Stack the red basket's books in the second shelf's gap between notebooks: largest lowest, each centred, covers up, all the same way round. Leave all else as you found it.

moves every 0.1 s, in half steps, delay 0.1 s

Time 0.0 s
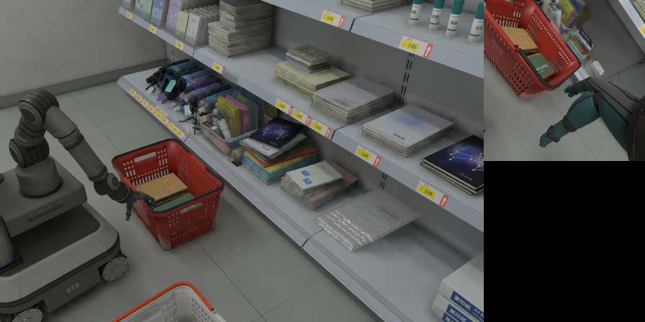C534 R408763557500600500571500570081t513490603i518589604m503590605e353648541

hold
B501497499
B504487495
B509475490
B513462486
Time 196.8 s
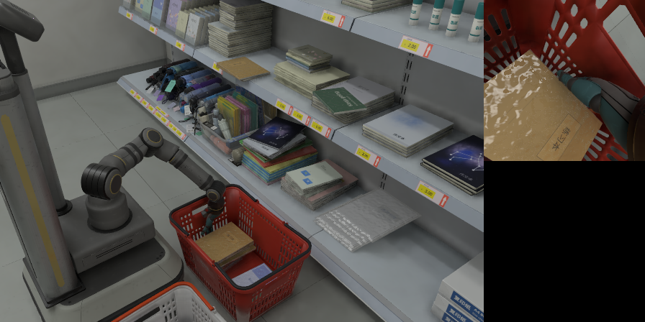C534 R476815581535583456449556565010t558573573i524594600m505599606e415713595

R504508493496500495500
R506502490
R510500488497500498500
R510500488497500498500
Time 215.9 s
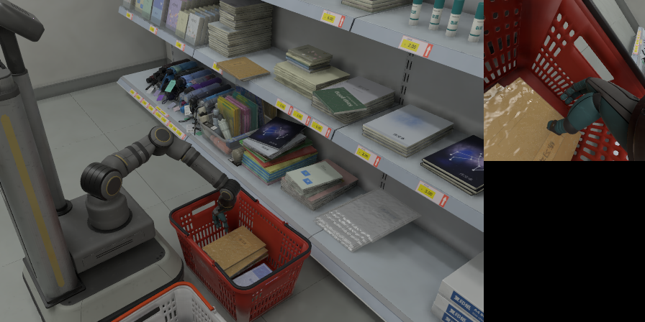C534 R481802579519595476441531575046t513510604i517568605m504569605e427706588

R509540504
R511560505496496495500
R509568504491498492500
R508564503484498485500
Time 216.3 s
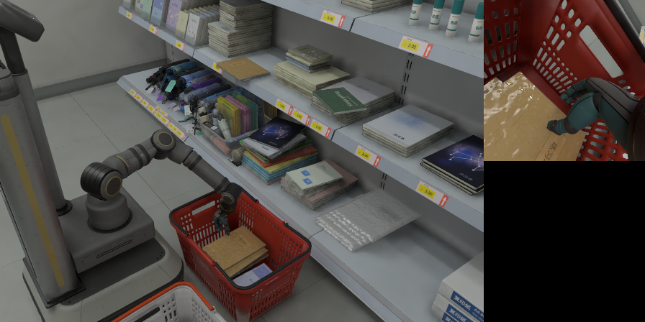C534 R482809580521594474440533573046t513510604i517568605m504569605e428712587

R504552500477500480500t500502500i501499500m500498500
R503538499470500476500t500506500i500497500
R502528497466500471500t500502500i500498500m500498500
R503520495465500470500t500501500
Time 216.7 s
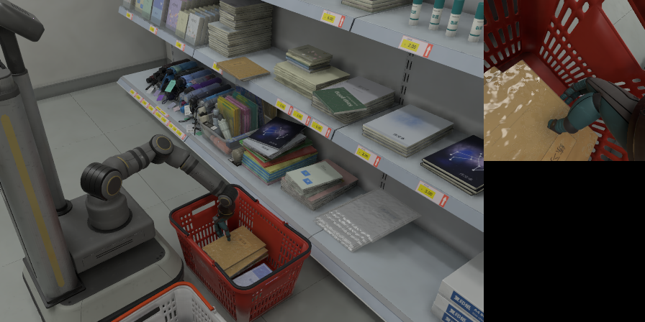C534 R483817579531587461445550567040t513513604i517566605m504567605e423717591

R507514493463500469500t500506499i500495499m500497499
R508508491463500469500t500502500i500498500m500498500
R508504491463498469500t500504500i500495500m500495500
R505496496471498474500t500503500i500496500
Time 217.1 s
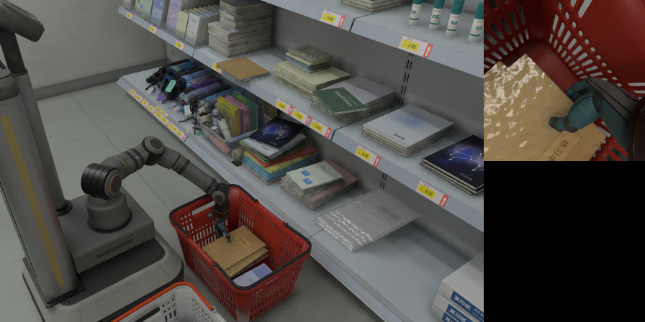C534 R485818577545571445455571555034t513516604i517563605m504564605e414722595

R502490501479500482500t500504500i500495500m500495500
R498482503484500488500t500503500i500496500m500495500
R498476503488500490500t500503500i500496500m500495500
R498472503489500491500t500503500i500501500m500495500
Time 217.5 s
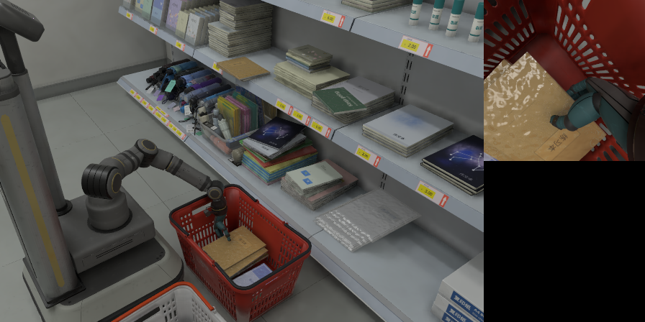C534 R485816577551560438462580546025t513520604i517558605m504558605e408725596

R499472502489500491500t500503500i500501500m500495500
R499472502489500491500t500504500m500501500
R500472500489500491500m500501500
Rt499504500
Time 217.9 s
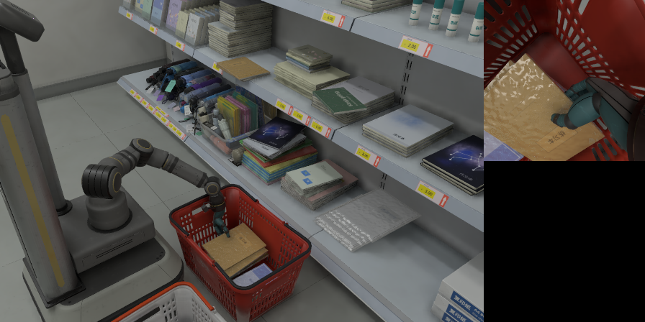C534 R485811577554554435466584542022t513524604i517559605m504558606e403725598

R500488500495500497500t499502500
Rt500504499i500496499m500496499
Rt501509497i500492498m500494498
Rt502515494i500489497m500492497
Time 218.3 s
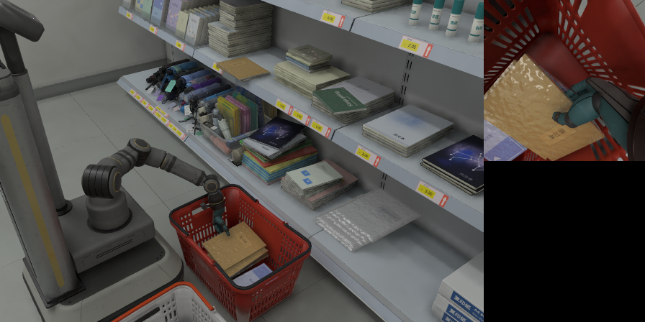C534 R485810577555551434468586540010t513531603i517554604m504554605e402725598

Rt502515494i500490497
Rt501512495i500491497m500494498
Rt501510496
Ri499491497m500494498
Rt501511496i499490497m500494498
hold
Rt501512495i500490497m500493498
hold
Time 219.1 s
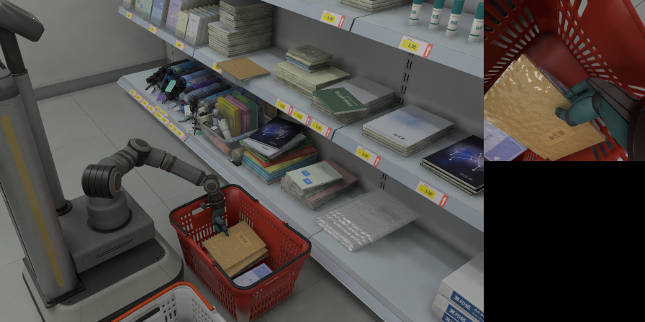C534 R485810577555551434468586540004t513535602i518551604m503551605e402725598

hold
R501484498
R503470495498500499500
R505454492497500498500t501513495i499489496m501493497e485490505
R506444490495500497500e487486506
R508428491
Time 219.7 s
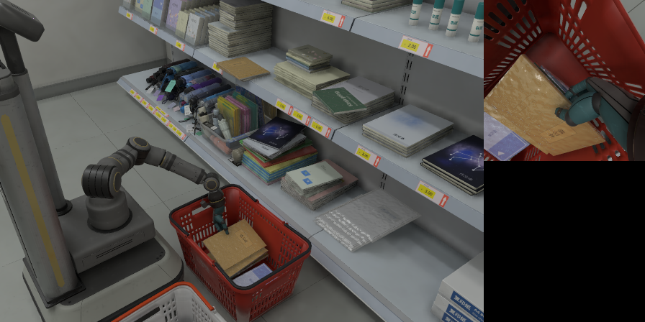C534 R486804576555550433468587539004t513534603i517550604m503551604e401723598

R505414492t502516494
R506398483497500498500
R508388469
R516378441495502497500t501518492i500492498m500495499
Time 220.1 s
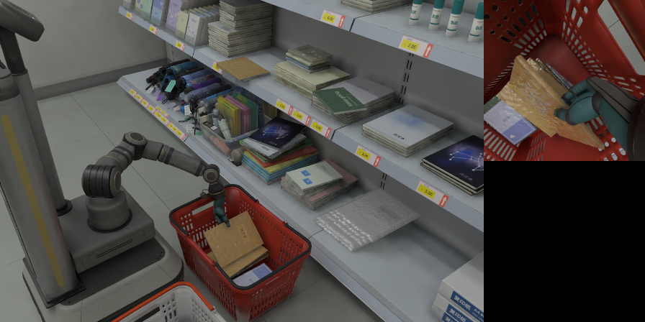C534 R487789574556548433469587537004t514533604i517549603m504549604e398715600

R521374419494502494500
R524368399493502493500
R525362397493498493500
R521352411493490496500
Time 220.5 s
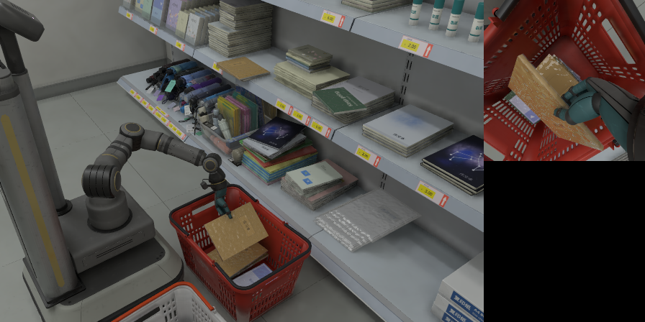C534 R490771562557545431472589535004t514533604i518550604m503550605e399705599

R516340434493478496500e493428488
R506332468495464497500
R499330502495452497500
R489334536497440498500
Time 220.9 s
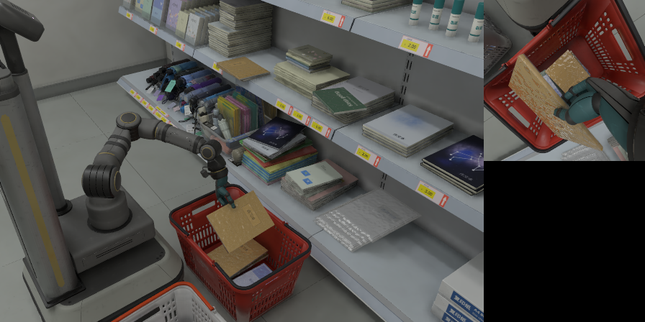C534 R493743553569542441468591528004t514533604i518550604m503550605e396692597

R484338559497434501500
R481344574497430501500i499489496
R483348582499428502500
R483350586500428500500
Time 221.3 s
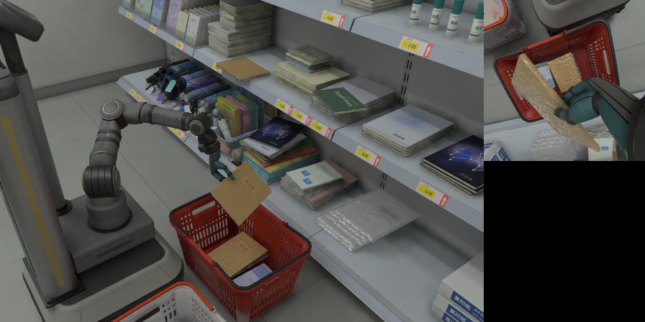C534 R491721563584542465461591516005t514533603i517551605m503550605e386679592

R483350586500428500500
R483350586500428500500
R484348587500428500500
R485350586500426500500
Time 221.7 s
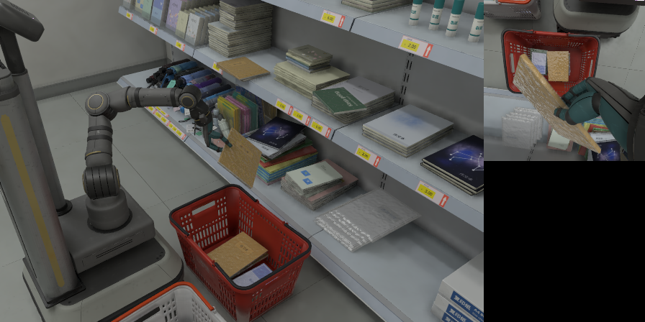C534 R488697578590543501457590499005t514533603i517551605m503550605e381668584

R485352586500428500500
R489360581502432501500
R490370575502438501500
R492386564502444501500
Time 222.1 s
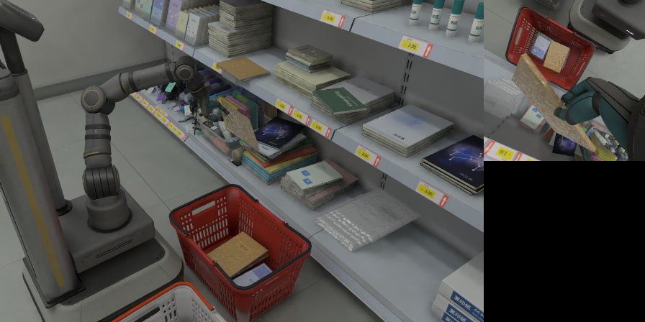C534 R486674593583544534459590483005t514533603i517551605m503550605e386659575

R493404555500454500500t500518491m500495498
R496436536501468498500
R497464519
hold
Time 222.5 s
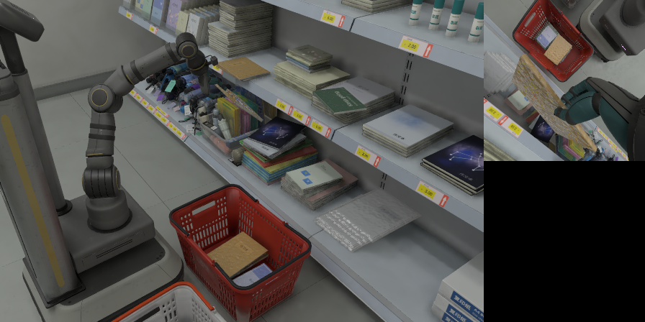C534 R484660602572544554465590473004t513533603i517551605m503550605e393656570

hold
hold
hold
B500503500
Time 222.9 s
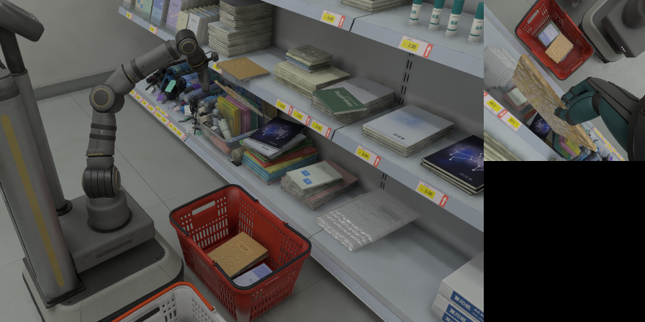C534 R484659602571544555465590473004t513533603i517551605m503550605e393656570

B501511499
B501523498
B502536497
B503547497
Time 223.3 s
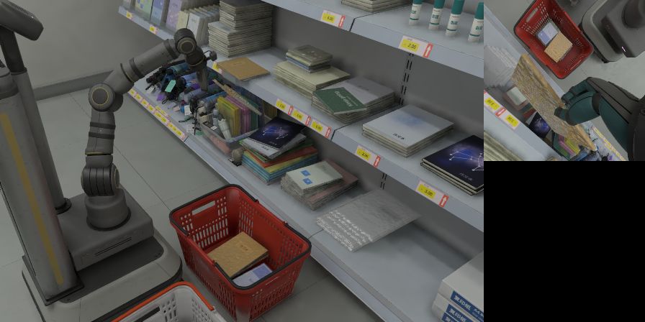C534 R479659608572544554465590474004t513533603i517551605m503550605e389656577

B503555496
B503561496
B504565495
B504566495
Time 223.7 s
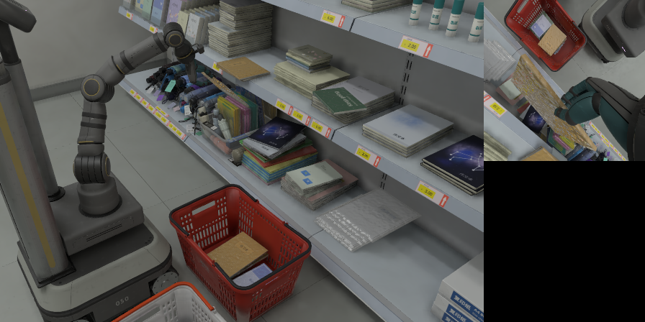C534 R468659625572544554465590474004t513533603i517551605m503550605e375656597

B504565495
B503561496
B503555496
B503547497
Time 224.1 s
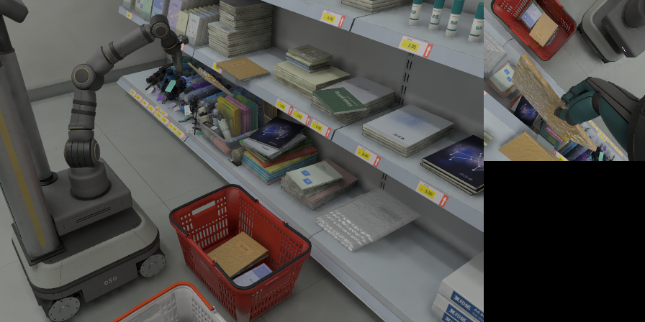C534 R454660646573544552464590474004t513533603i517551605m503550605e361656618

B502537497
B501525498
B501512499
hold
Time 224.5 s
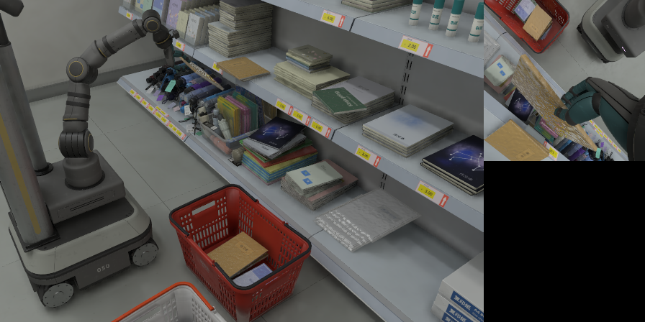C534 R447660657573544552464590475004t513533603i517551605m503550605e355656628

Rt499517492
hold
hold
B502501500
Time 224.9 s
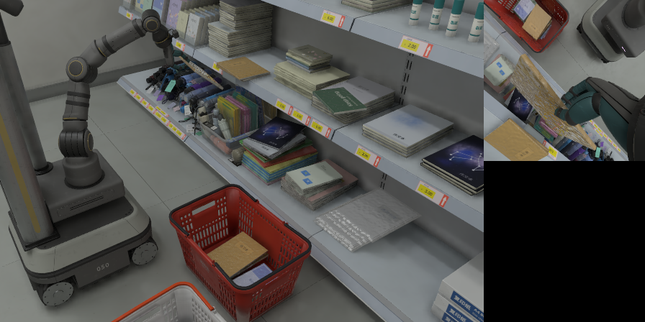C534 R447660657573544552464590475004t513533603i517551605m503550605e355656628

B510504500
B524510500
B538516499
B548520499
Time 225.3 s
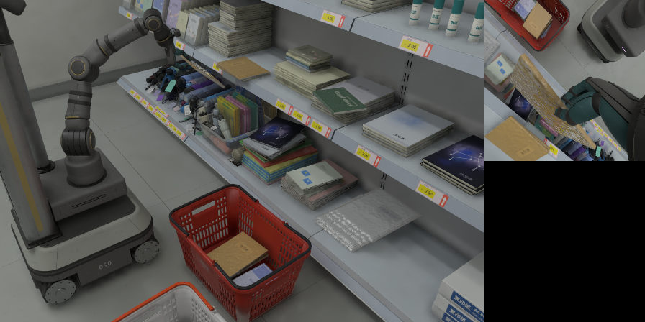C534 R452659665573544552464590475005t513533603i517551605m503550605e360656636

B553522499
B551521500
B544519500
B532514499
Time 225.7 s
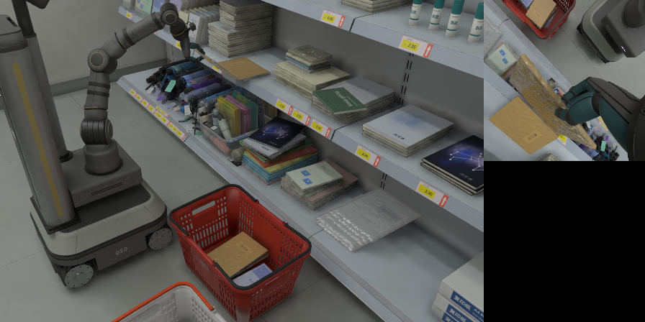C534 R463660683573544552464590475004t513533603i517551605m503550605e372656656

B517507499
hold
R499496495
hold
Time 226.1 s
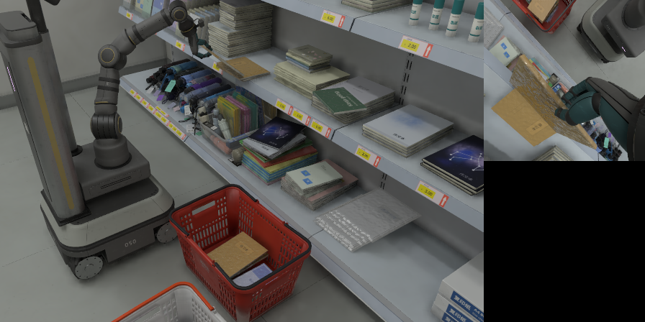C534 R466660688574544552464590475005t513533603i517551605m503550605e375656659

hold
hold
hold
hold
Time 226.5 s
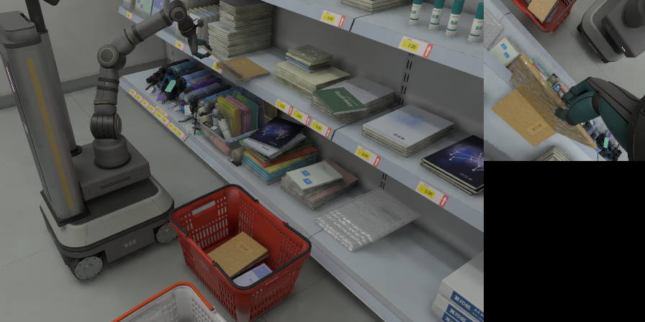C534 R466660688574544552464590475005t513533603i517551605m503550605e375656659

hold
Rt500516492i501490496m501496498
hold
hold
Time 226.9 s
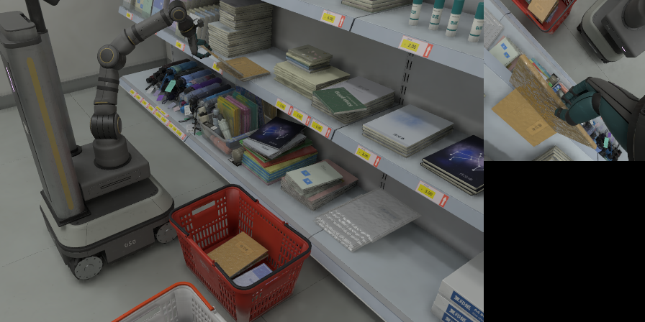C534 R466660688574544552464590475005t513533603i518551605m504551605e375656659

hold
R510514511510500487500t500516493i499491497m500494498
R519528518517498475500
R526540527525498466500
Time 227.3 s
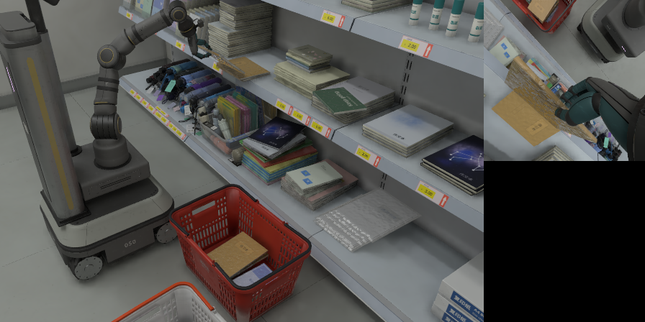C534 R468661690575538554469592478005t512533603i518551605m504551605e372656660

R530544527528498461500
R532546528529500459500
R532546528529500459500
R532548528529500459500
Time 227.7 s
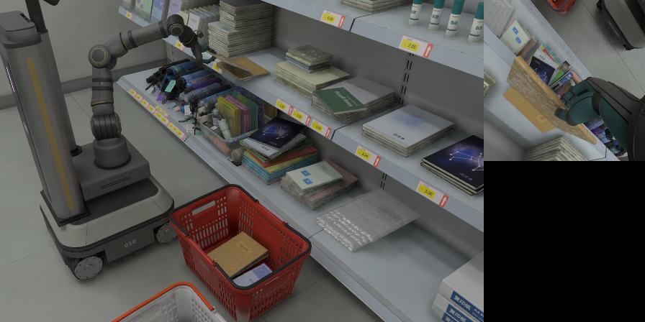C534 R472667694580517558486599491005t512533603i518551605m504551605e362657661

R532552528529500459500
R530560524528500461500t501516493
R526566520523502465500
R520566514519502472500
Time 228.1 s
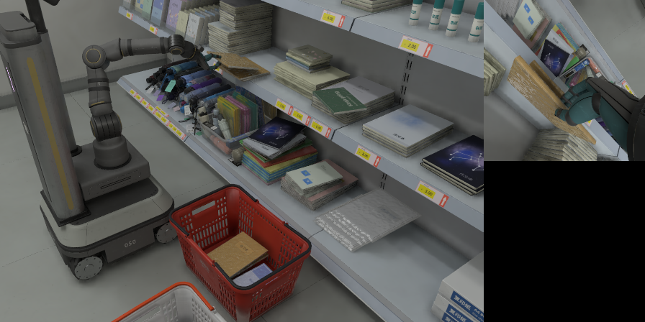C534 R477674699580490560508599507005t512533603i518551605m504551605e359655658

R514562508512502479500e525470450
R508552502508502486500e523478460
R503540499505502491500t501513495i500493498m500496499e517488475
R501524498t500504499i500498500m500499500e509494489
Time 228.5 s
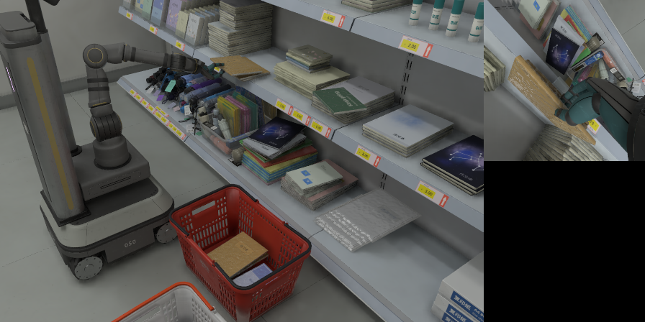C534 R479684701578476557520597514005t513533603i518551605m504551605e362652651

R501512498502500497500t500499500i500501500m500501500e505498496
Rt500499500i500501500m500501500e503500499
Rt500498500i500502500m500502500
Rt500498500i500502500m500502500
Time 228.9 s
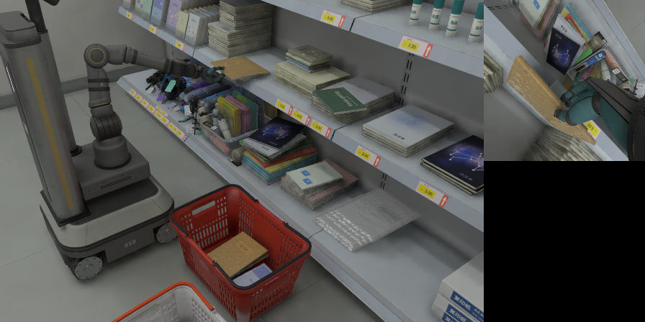C534 R479685700578474557521597515009t513531604i518553605m504553606e363652651

Rt500496500i500504500m500504500
hold
Rt500496500i500502500m500502500
Rt500496501
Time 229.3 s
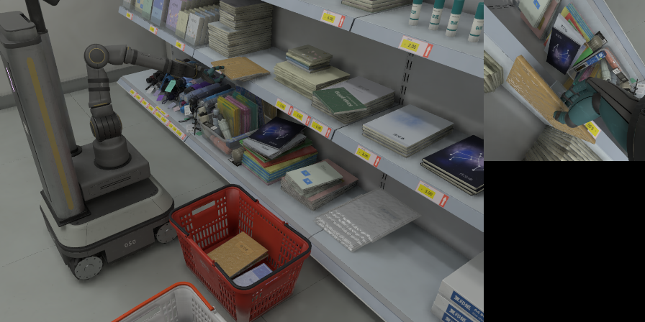C534 R479685700578474557521597515017t512527604i518557605m504557606e363652651

Rt500496501i500499500
Rt500496500
Rt500497500
Ri500501500
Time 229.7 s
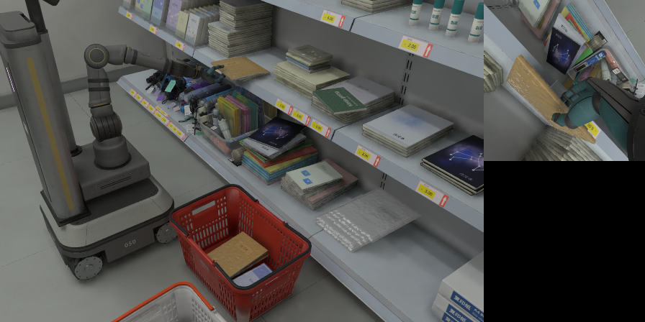C534 R479685700578474557521597515021t512522604i518556605m504557606e363652651

Ri500501500
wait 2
R484498488t500494500i500506500m500506499
R466500475t500491500i500509500m500509499
R451500464m500507500
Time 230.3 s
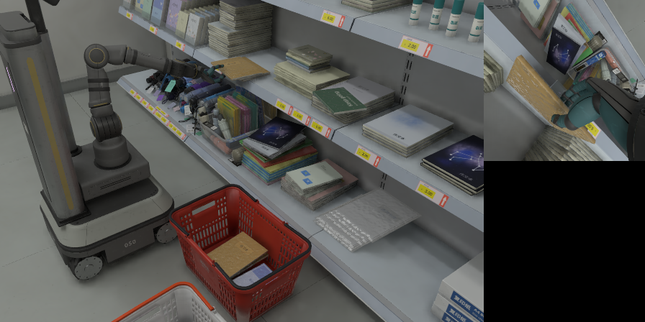C534 R477685699578474557521597515031t512518604i518562605m504562605e361652650

R444500460499500502500
R446500461496500507500
R450500466492500514500m500501500
R466504475484500523500
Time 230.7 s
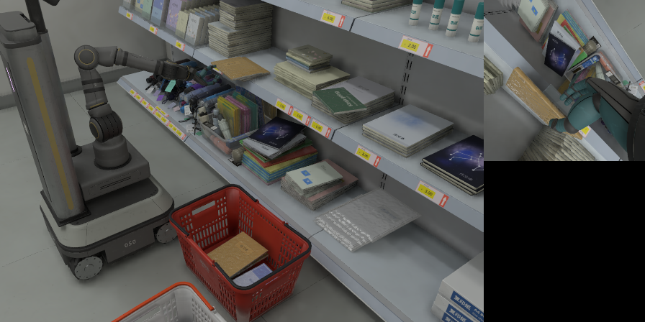C534 R469685694578476558520597514039t512513604i518566605m504565605e350654650

R479508485479502532500
R490510489473502538500
R493512491470504543500
R496514491469504545500
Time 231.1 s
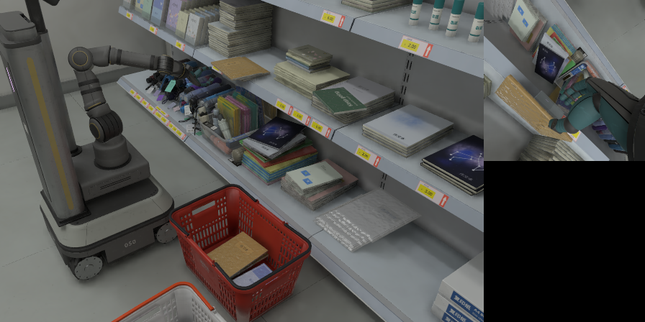C534 R466687691580499559501600501040t512513604i518566605m504566605e349656654

R497514494469504545500
R502512497471502541500
R509510501473502538500
R520506509
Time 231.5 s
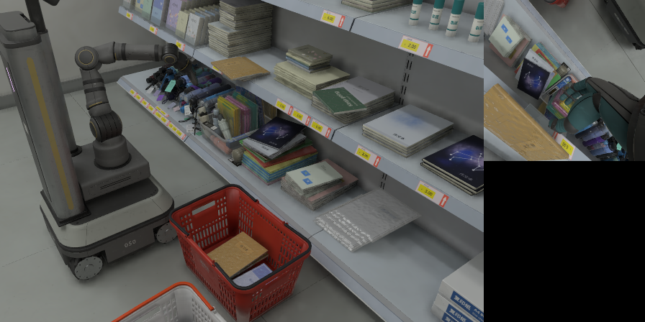C534 R465690691579524557480597486040t512513604i518566605m504566605e356657660

R529504517489500515500
R537502524e549498508
R541500529
R542498527
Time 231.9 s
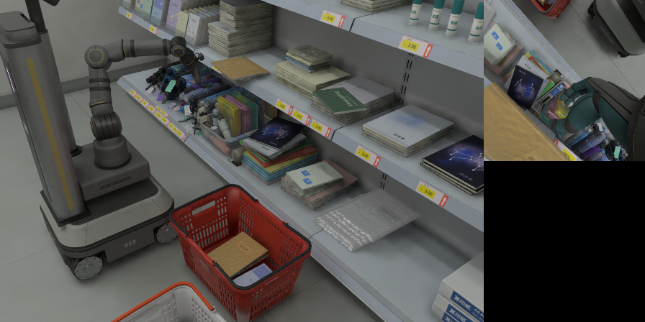C534 R469691693577535554472594480040t512513604i518566605m504566605e364657662

R542498527
R542500527
R541500529
R534500525
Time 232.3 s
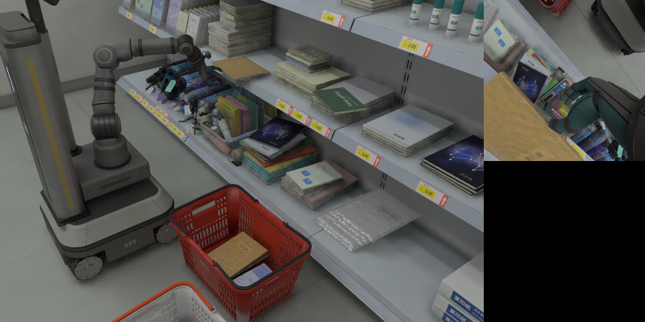C534 R476691698576535554472594480040t512513604i518566605m504566605e371659664

R527500518
hold
R506498501
R489490491t501499500
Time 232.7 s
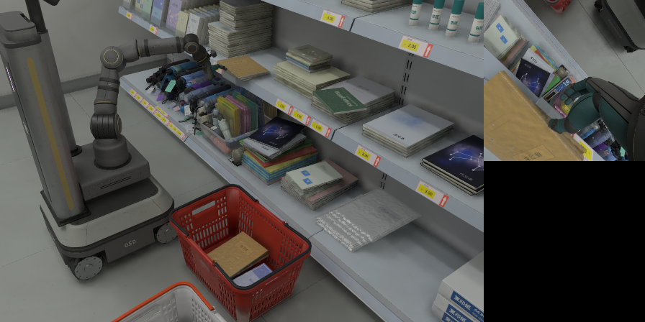C534 R480691701576535554472594480040t512513604i518566605m504566605e374660666

R476476481t501499501
R469454475498500503500
R470430473496500507500
R476406474493500512500t500501500
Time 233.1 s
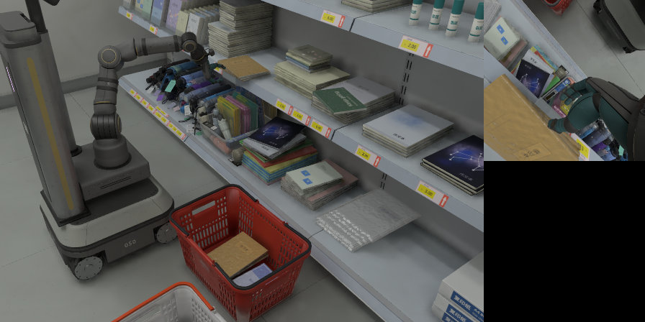C534 R476687698576535554471594479041t513512605i518566605m504566605e371658663

R482388475491500516500
R486380476488500516500
R488382477489500515500
R489398480490500513500
